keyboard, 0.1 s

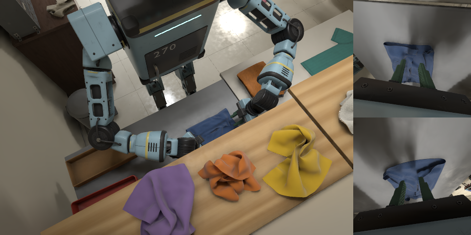R 50 981 264, 29 90 32, -63 -7 77, 32. L 222 982 375, -41 91 -5, 30 9 -95, 32. Base. Camera 1045, -5 93 37, 100 6 0

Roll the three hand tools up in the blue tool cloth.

R> d1 r1 s2 k2 q3 l1 L> r1 k1 e3 l1
